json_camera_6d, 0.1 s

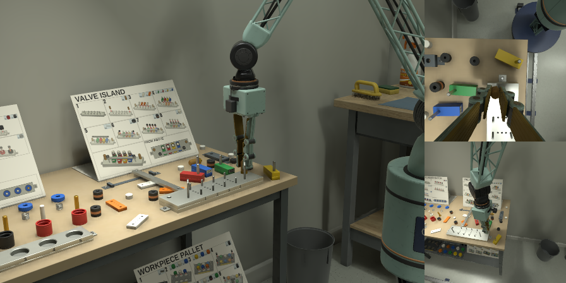R 103 62 1743, 2 96 28, 55 22 -80, 21. Base. Camera 621, -2 -96 -28
{"arm": {"position": [0.103, 0.062, 1.743], "rotation": [0.833, -0.173, 0.526, 0.553, 0.224, -0.803], "gripper": 0.021}, "base": [0.000, 0.000, 0.000]}

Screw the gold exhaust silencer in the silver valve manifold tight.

{"arm": {"position": [0.103, 0.062, 1.743], "rotation": [0.856, -0.162, 0.490, 0.516, 0.232, -0.825], "gripper": 0.000}, "base": [0.000, 0.000, 0.000]}
